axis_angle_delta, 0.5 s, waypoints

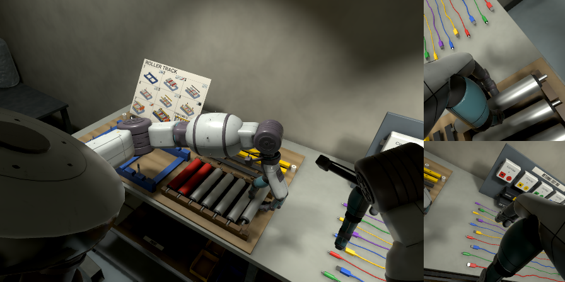R 636 -256 320, 0 0 -100, 100 0 0, 119, tips 21 -14 152, 30 130 154, 6 130 155. L 715 29 88, -9 39 -92, -22 89 40, 27, tips 21 -35 153, 29 -83 154, 6 -83 155. Base. Camera 128 -288 795, 59 56 -59, 72 -70 6

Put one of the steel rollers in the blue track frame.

right position: 0.0 0.0 0.0; thumb: 0.0 0.0 0.0
left position: -2.3 9.0 6.2; rotation: -0.43 -0.89 -0.17 0.2; gripper: 1.3; thumb: 0.2 -2.3 -0.7; index: 0.0 1.5 -0.4; middle: 0.1 1.0 -0.3
base: 0.0 0.0 0.0
